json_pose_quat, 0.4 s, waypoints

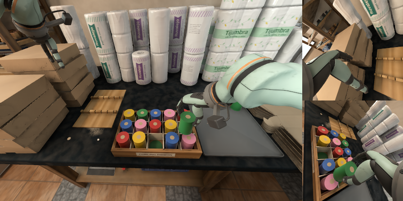R 452 -20 161, 0 0 -100, 67 74 -1, 42, tips 13 13 104, 18 67 105, 3 67 105. L 504 453 302, -1 0 -100, -50 -86 0, 81, tips 12 10 103, 18 -89 104, 3 -90 105. Base. Head 14 29. Camera 196 23 448, 73 21 -65, 24 -97 -5
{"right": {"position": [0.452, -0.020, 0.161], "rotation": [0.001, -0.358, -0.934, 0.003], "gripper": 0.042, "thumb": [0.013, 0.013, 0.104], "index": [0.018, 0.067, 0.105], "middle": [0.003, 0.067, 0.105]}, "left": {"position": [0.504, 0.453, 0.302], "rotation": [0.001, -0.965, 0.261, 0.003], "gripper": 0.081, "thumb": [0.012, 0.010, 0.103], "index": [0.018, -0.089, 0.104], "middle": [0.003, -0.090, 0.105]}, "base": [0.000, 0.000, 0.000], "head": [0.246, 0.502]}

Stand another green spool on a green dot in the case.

{"right": {"position": [0.418, 0.064, 0.157], "rotation": [-0.001, -0.296, -0.955, 0.001], "gripper": 0.026, "thumb": [0.015, 0.036, 0.099], "index": [0.017, 0.051, 0.102], "middle": [0.003, 0.061, 0.104]}, "left": {"position": [0.503, 0.453, 0.302], "thumb": [0.012, 0.010, 0.104], "index": [0.018, -0.089, 0.105]}}
